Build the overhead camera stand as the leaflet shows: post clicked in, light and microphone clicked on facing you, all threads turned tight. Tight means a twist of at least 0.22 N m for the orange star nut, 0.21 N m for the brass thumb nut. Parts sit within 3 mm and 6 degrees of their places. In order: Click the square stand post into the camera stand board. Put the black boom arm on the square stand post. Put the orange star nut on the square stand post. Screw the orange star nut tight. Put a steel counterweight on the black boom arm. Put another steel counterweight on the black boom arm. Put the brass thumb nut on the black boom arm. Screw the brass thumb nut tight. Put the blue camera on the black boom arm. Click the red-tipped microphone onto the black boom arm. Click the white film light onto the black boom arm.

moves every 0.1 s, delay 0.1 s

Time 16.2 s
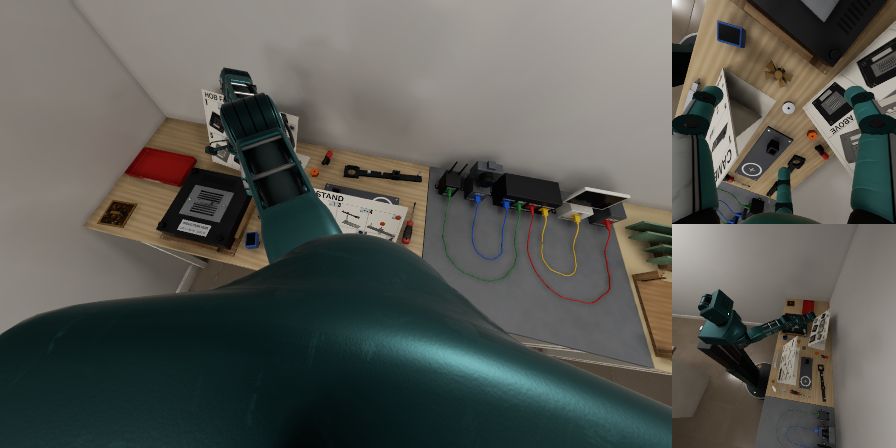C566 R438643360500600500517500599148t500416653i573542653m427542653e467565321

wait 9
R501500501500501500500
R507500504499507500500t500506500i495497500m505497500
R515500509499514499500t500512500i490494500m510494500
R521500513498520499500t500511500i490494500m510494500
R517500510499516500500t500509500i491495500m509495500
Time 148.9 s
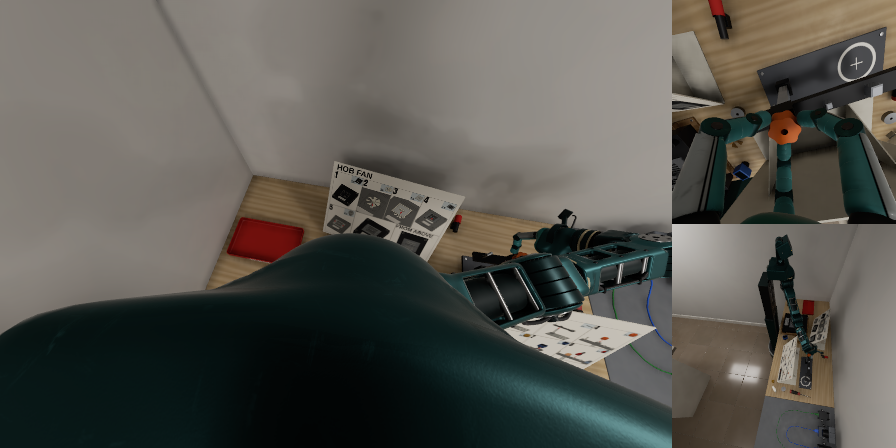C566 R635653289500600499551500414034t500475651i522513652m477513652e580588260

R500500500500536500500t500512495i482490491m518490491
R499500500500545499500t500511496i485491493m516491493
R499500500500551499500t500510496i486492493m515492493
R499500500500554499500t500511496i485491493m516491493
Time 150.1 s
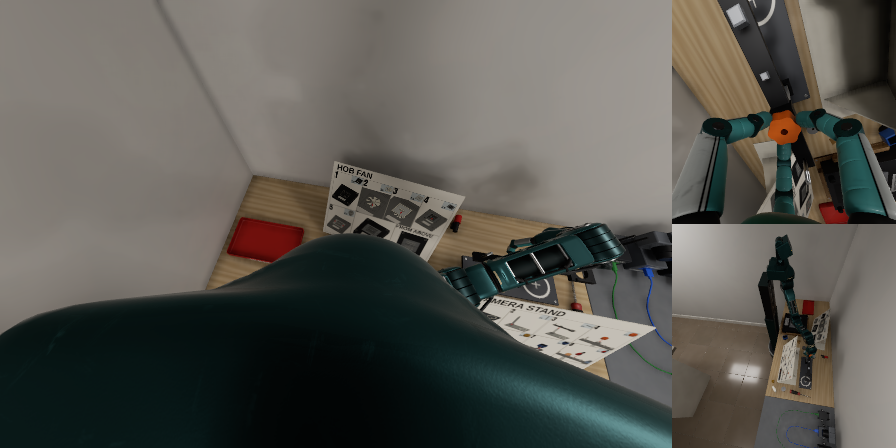C566 R635653289500600501412501452033t500475651i522513652m478513651e560617262

Rt500503499i495497498m505497498
R499501500500499500500t500499500i499500500m501500500
R500501500500494500500i501500500m499500500
R500501500500487500500t500499500i501501500m499501500
R500501500499474500500t500498500i502501500m498501500
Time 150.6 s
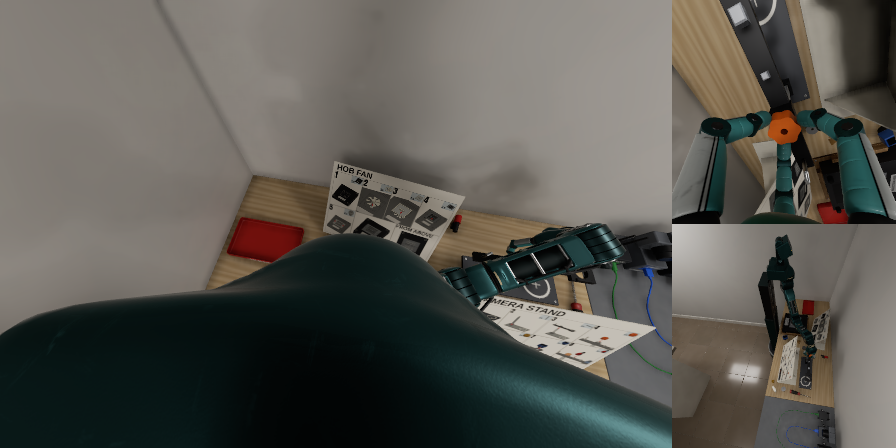C566 R635653289500600500414501449036t500474652i523513652m477513652e560617261

R500500500499460500500m498501500
R500499500500451500500
R500499500500448501500
R501499499500448500500
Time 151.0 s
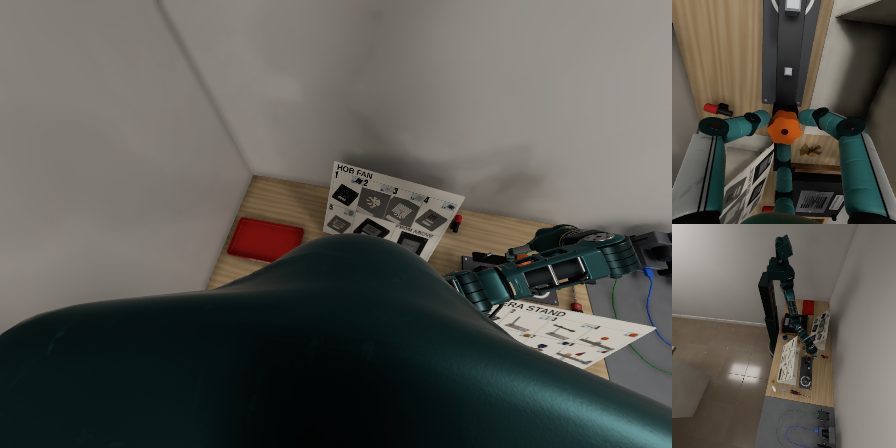C566 R635653289500600499450499413040t500472652i525514652m475514652e564613259

R501500500501448500500
R501500500501452500500t500499500i501500500
R501499500500458500500t500498500m499501500
R500499500500462500500i501501500
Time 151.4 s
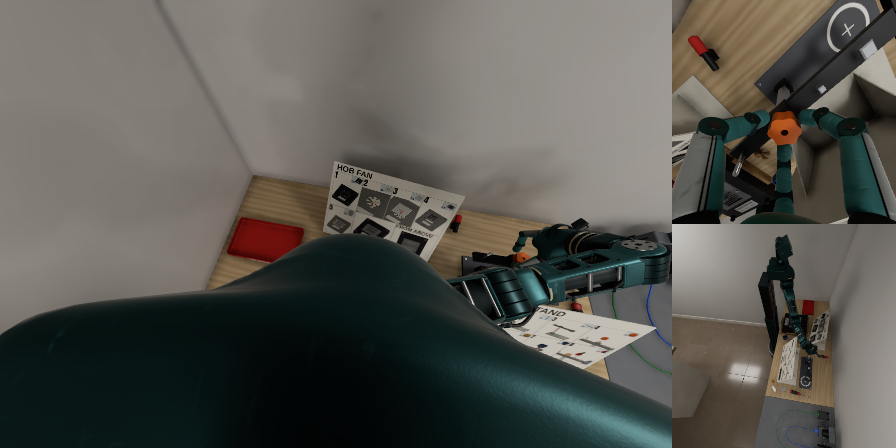C566 R635653289501600500521500402041t500472652i525515652m475514652e574601258

R499499501500474500500
hold
hold
hold
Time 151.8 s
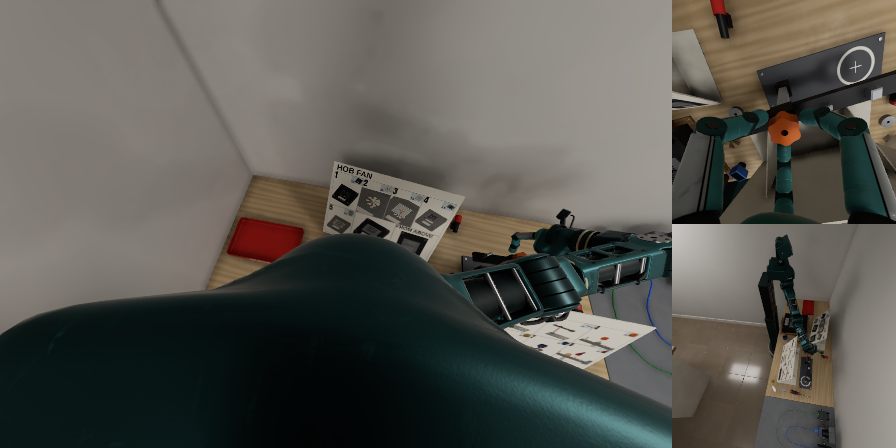C566 R635653289501600500555499417044t500470652i526515652m474515652e580589260

Ri501500500
Ri499499500
Rt500503500i497498500m503498500
R500500500500501500500
R500500500500503500500t500503500
R500500500500507500500t500505498i492495497m508495497
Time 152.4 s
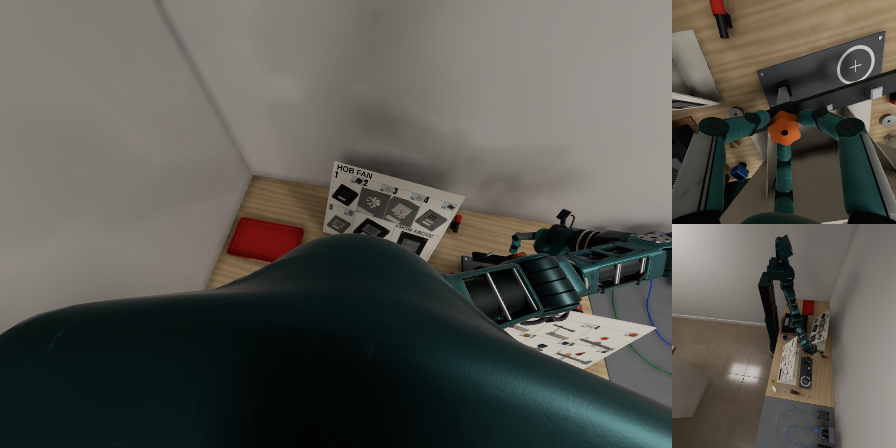C566 R635653289501600500554499416039t500472652i524514652m476514652e580589260

R500500499500520500500t500515494i480488490m520489490
R500500500500534500500t500519491i474485485m526485485
R500500500500545500500t500515494i480488489m521488489
R500500500500551500500t500511496i485491493m516491493
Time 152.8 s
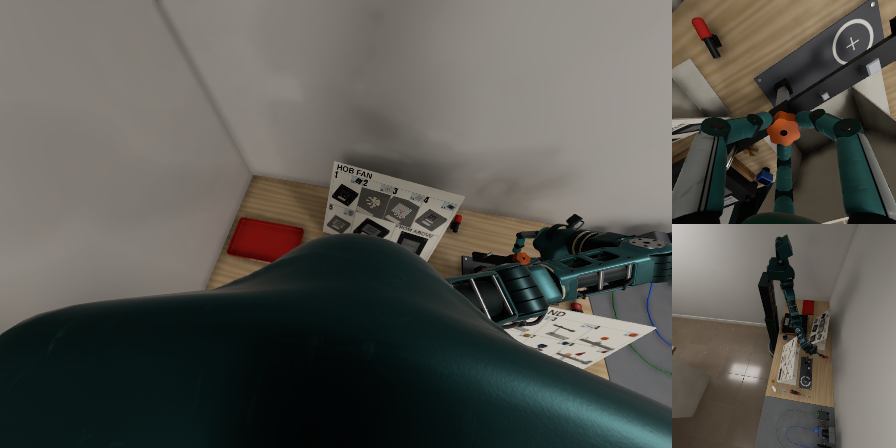C566 R635653289500600499522499402033t500475651i521512651m478513651e575598259

R499499500500554500500t500510496
R499500500501555500500t500512495i483490491m517490491
R500500500501555500500t500514494i481489490m519489490
R499500500500555500500
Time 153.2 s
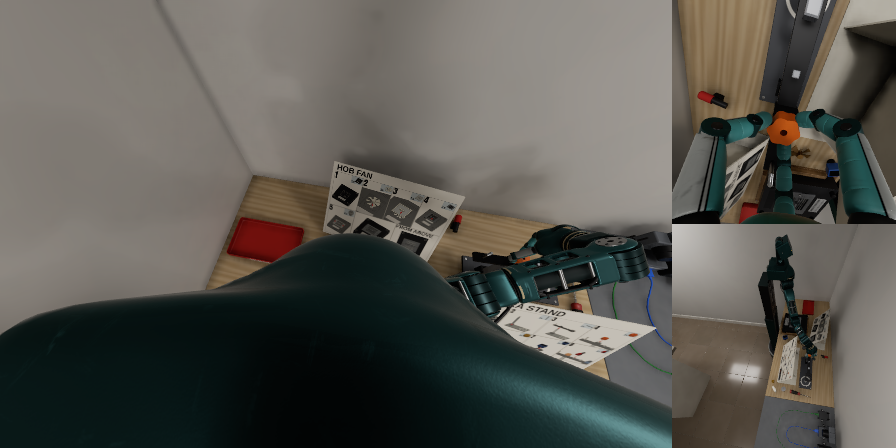C566 R635653289500600500447500415033t500475651i521512651m478513651e565612258

R500499500500545500500
R500499501500524500500t500513495i482490491
R500499501500507500500t500511495i485491492m516490492
Rt500507497i489493495m512493495
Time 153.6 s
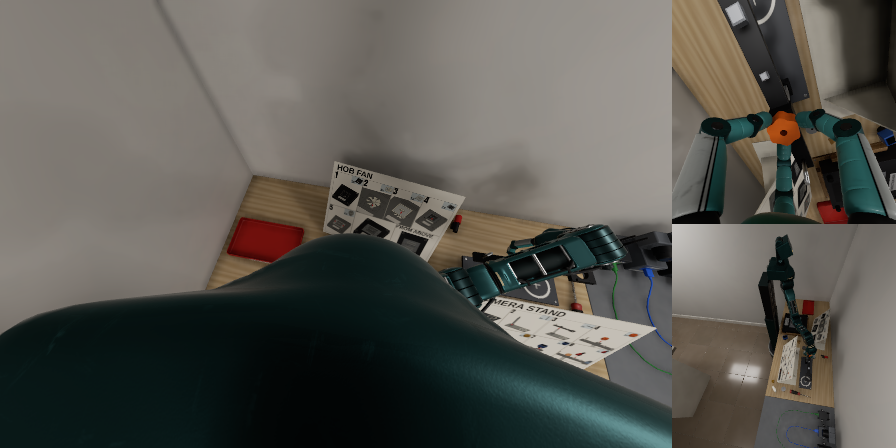C566 R635653289499600501413500451033t500475651i521512651m478513651e560616261

hold
Rt500504499i494496498m507496498
Rt500501500i499500500m501499500
R500500500500496500500t500499500i501500500m499500500
R500500500500489500500m499501499
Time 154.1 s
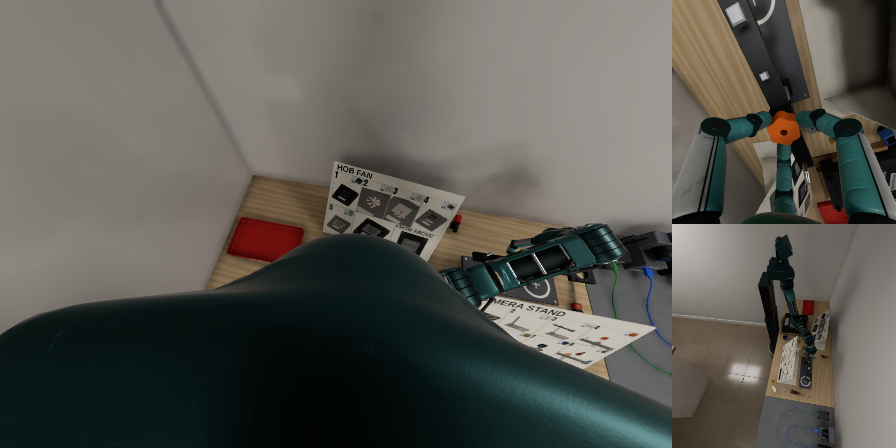C566 R635653289500600500413500451035t500474651i522513652m477513652e560616261

R500500500500477500500t500498499i501501499m499501499
R500500500500462500500t500499500
R500500499500452500500t500499500
R500500500500449500500
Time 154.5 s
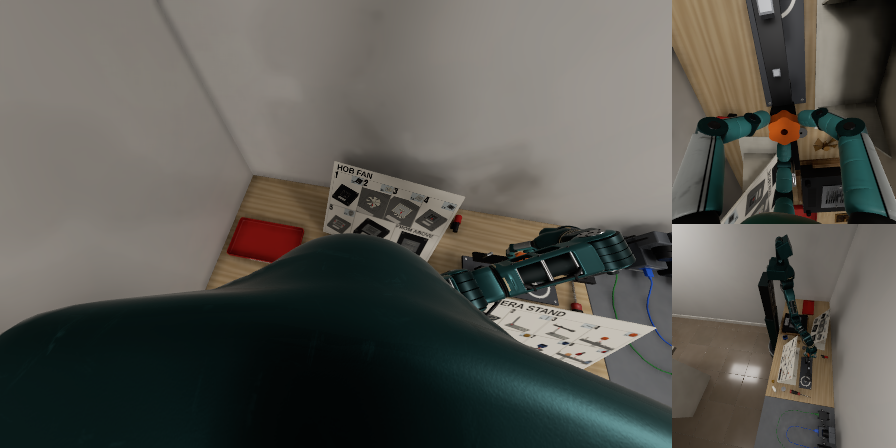C566 R635653289500600500433500426039t500472651i524514651m476514651e563615260

R500500500501448500500i501501500
R500499500501448500500i502501501m499501501
R500499500501451500500
R500499500500457500500t500498501
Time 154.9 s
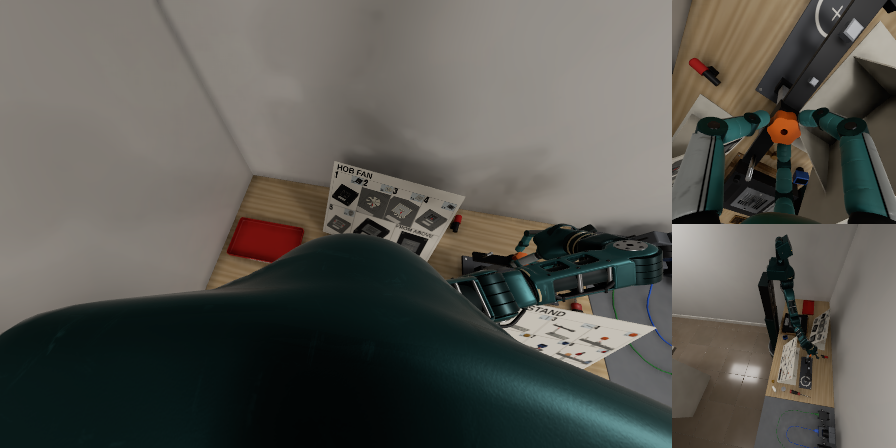C566 R635653289500600500500500400040t500472651i525514651m475514651e571605258

R501499500500462500500i501501500m499501500
R500499501500472500500t500498501i501501500
R499499501500486500500
R499500500500496500500t500499500
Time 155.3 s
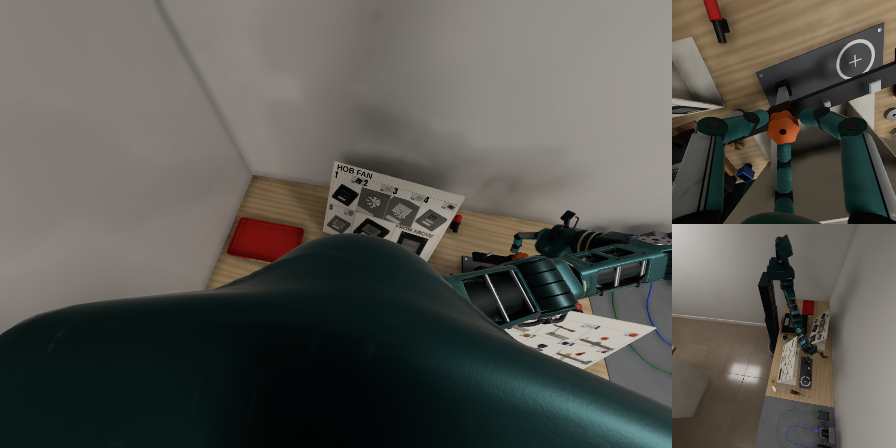C566 R635653289500600500552500415043t500470652i526515652m474515652e580589260

hold
R500500499t500499500
Rt500504500i497498500m503498500
R500500500500501500500
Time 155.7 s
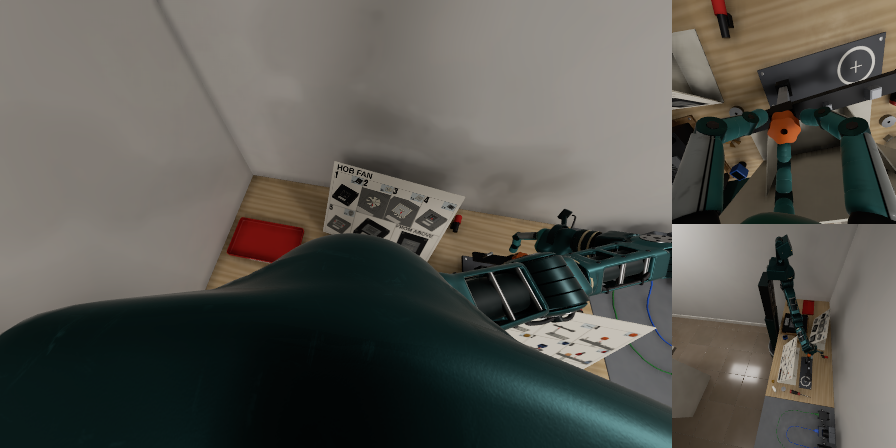C566 R635653289500600500555500417044t500469652i527515652m474515652e581587260

R500500500500503500500t500501500i499500500m501500500
R500500500500505500500t500508497i490494496m511494496
R500500500500515500500t500517493i478487489m522487489
R500500500500529500500t500525488i470483482m531482481
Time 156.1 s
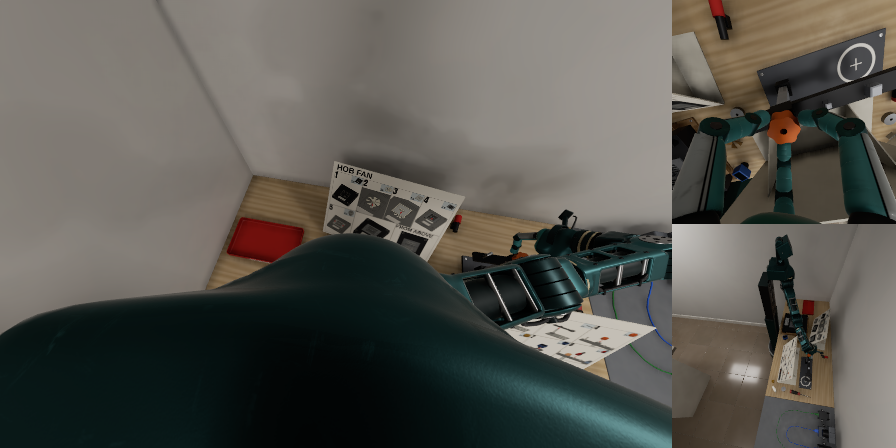C566 R635653289500600500552500414037t500473652i523513651m477513652e580589260

R499500500500541500500t500522489i474485484m528484483
R499500500500548500500t500518492i478487488m524486487
R499500500500552500500t500512495i485491493m517490492
R499500500500554500500t500513495i484491492m518490491
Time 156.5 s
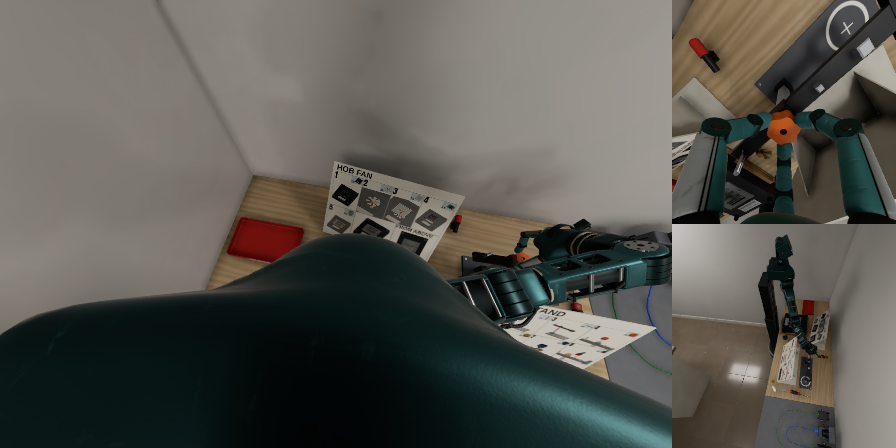C566 R635653289500600500502500400032t500475651i521512651m479512651e571605258

R499500500500555500500t500514494i482490491m519489490
R499500500500556500500t500515494
R500500500500552500500t500514494i483490492m518489491
R500500500500533499500i484491492m518489491
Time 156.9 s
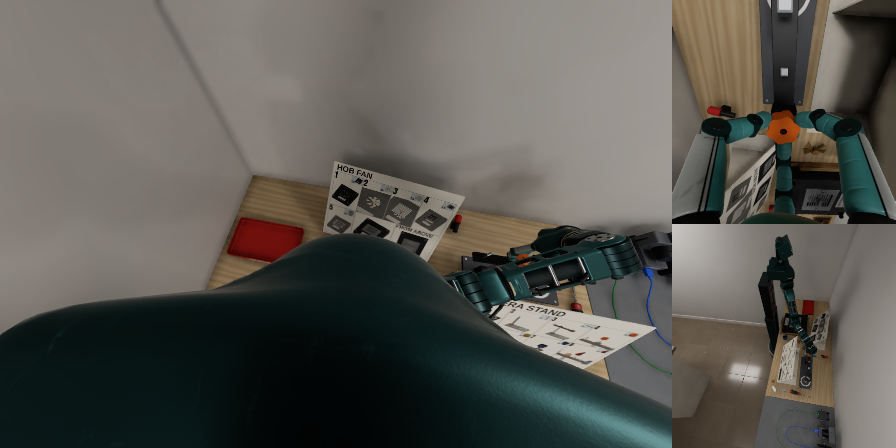C566 R635653289500600500431500428033t500475651i521512651m478512651e562615259

R500500500500513499500t500513495m517490492
Rt500511496i488493495m514491494
Rt500508497i491495496m511493495
Rt500506498i493496498m508495497
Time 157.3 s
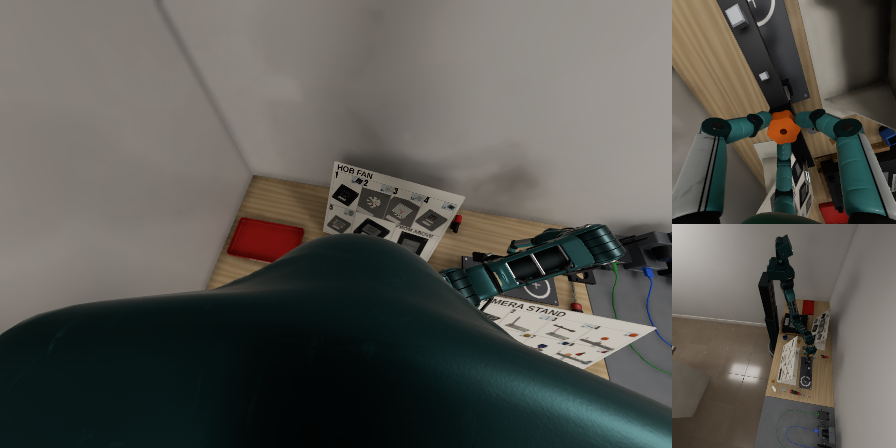C566 R635653289501600501412501452033t500475651i521512651m478513651e560617261

Rt500502499i497498499m503498499
R500500500499498501500t500499500i500500499m500500499
R500501500499491501500i501500500m499500500
R500501500500483500500t500499500i501501500m499501500
R500500500500468500500t500498500i501501500m499501500
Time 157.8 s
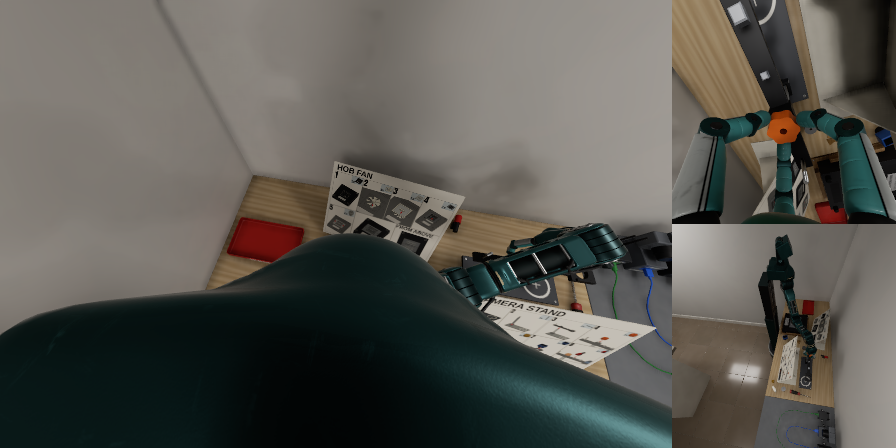C566 R635653289500600499415500447037t500473652i522513651m477513652e561616261

R500500500500456500500
R500500500500449500500
R500500500500448500500i501501500m499501500
R501499501500448500500
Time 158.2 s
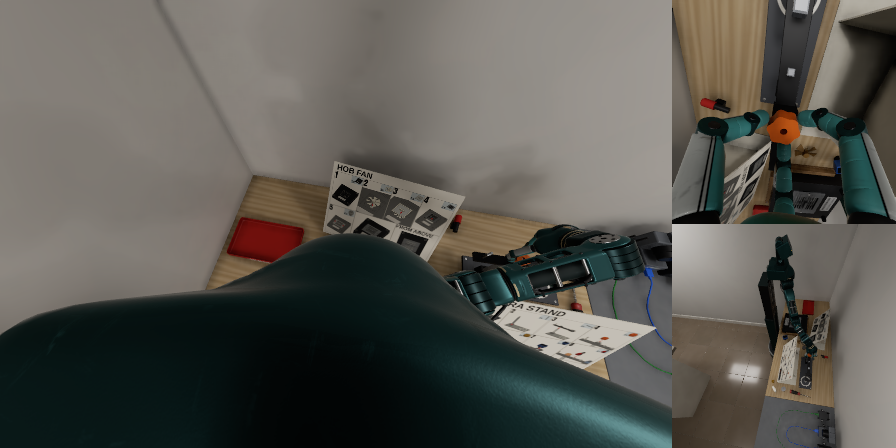C566 R635653289500600499457499410040t500471652i524514651m476514652e565612259

R501499501501449500500
R501499500501454500500t500499500i501501500
R500500500500459500500i502501501m499501501
R500500500499466500500t500499501
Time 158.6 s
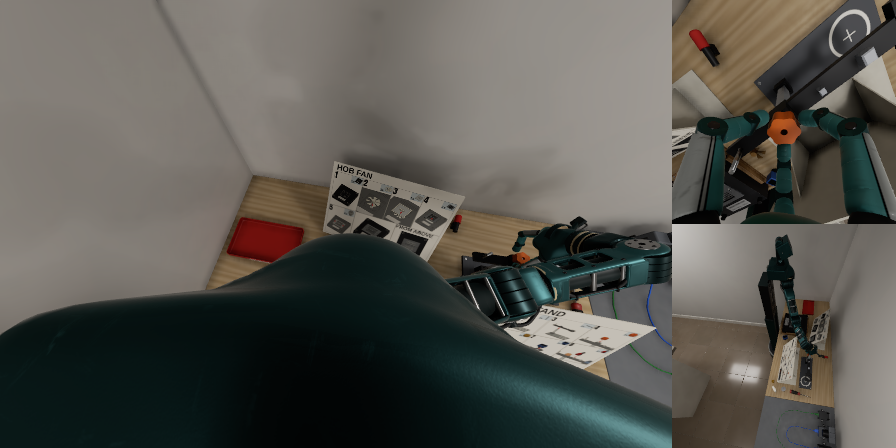C566 R635653289501600500527499404041t500471652i525514651m475515652e575600259

R499500501500480501500t500499501
hold
R500500500500500500500
R500499499
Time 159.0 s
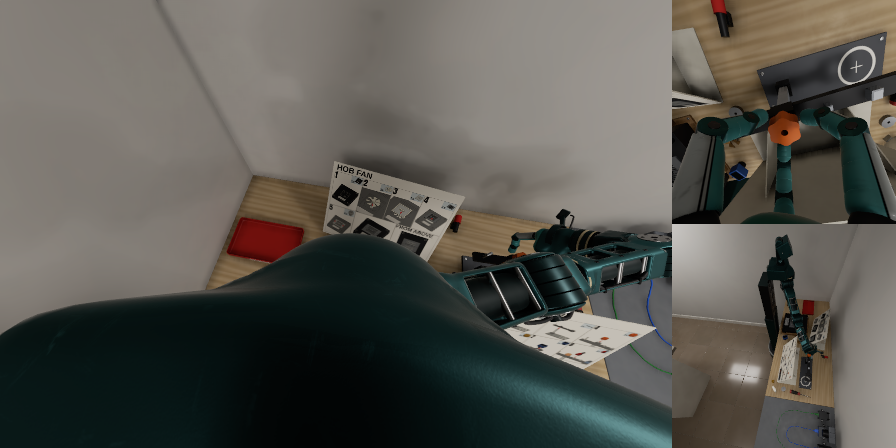C566 R635653289500600500555500417044t500469653i526515652m473515653e580588260

hold
hold
R500500500500501500500t500504500i497498500m504498500
R500500500500502500500t500505499i495497499m506496498
